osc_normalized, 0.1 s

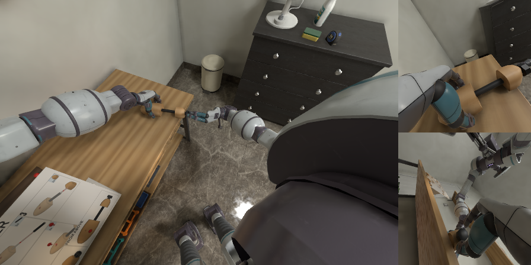R 572 -241 24, 66 75 1, -54 46 71, 29, tips 21 23 153, 22 92 154, 9 54 92. L 709 -84 24, -9 -9 -99, -75 66 1, 75, tips 21 -11 153, 30 -105 155, 6 -107 155. Base. Camera 129 -32 749, 39 -23 -89, -51 -86 0

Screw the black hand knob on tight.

[0.004, 0.002, -0.002, -0.223, -0.269, -0.001, 0.51, 0.000, 0.000, 0.000, 0.000, 0.000, 0.000, 0.000, 0.000, 0.000, 0.000, 0.000, 0.000, 0.000, 0.000, 0.000, -0.01, 0.000, 0.000, 0.000, 0.000, 0.000, 0.000, 0.000, 0.000, 0.000, 0.000, 0.000, 0.000]
